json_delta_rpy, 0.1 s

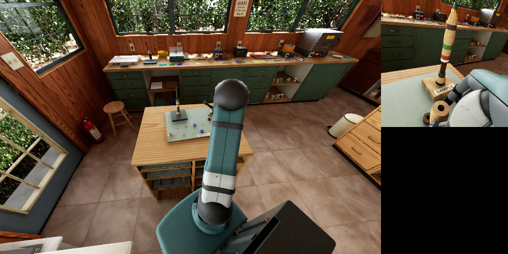R 532 -411 119, 49 10 -87, 21 -98 0, 12, tips 15 29 124, 15 67 125, 7 44 63. Base. Camera 7 127 723, 58 -39 -71, -56 -83 0

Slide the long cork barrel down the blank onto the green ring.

{"arm": {"position": {"x": 14.0, "y": 10.1, "z": 14.7}, "rotation": {"roll": 0.0, "pitch": 0.0, "yaw": 1.5}, "grip": 0.00}}
